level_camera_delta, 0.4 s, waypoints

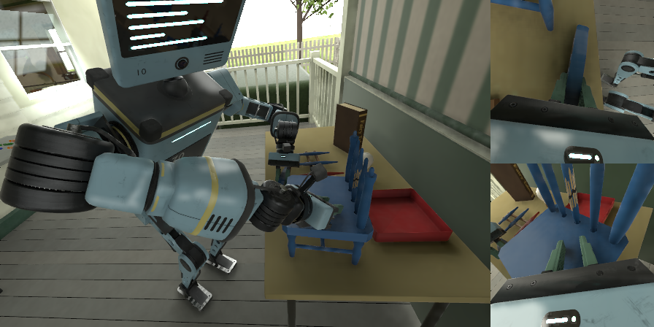R 162 377 407, 72 50 48, 56 -1 -83, 28. L 77 500 664, -19 81 -56, -94 0 33, 21. Base. Camera 519, -6 50 86, 99 12 0

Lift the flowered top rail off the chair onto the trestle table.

R500505501499501502501 L501502500500500500517 B500500500
